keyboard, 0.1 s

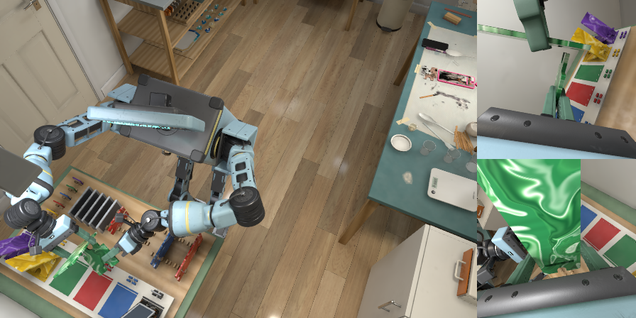R -511 1092 325, 52 82 -24, -80 38 -46, 81. L -448 1156 317, -80 40 -45, -1 74 68, 5. Base. Camera 1417, -1 86 51, 100 1 0

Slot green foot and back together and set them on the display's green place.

R> x10 L> r1 s2 x5
